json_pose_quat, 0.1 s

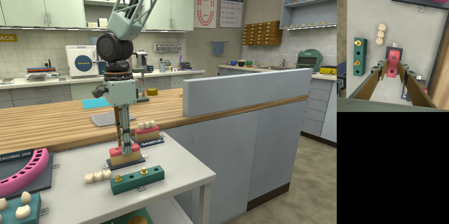R 647 505 71, 0 0 -100, 100 0 0, 40. Camera -17 657 408, 85 -43 -31, -45 -89 -1
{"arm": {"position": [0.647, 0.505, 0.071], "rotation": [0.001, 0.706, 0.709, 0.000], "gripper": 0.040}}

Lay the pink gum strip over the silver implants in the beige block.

{"arm": {"position": [0.647, 0.505, 0.070], "rotation": [-0.001, 0.706, 0.709, 0.000], "gripper": 0.051}}
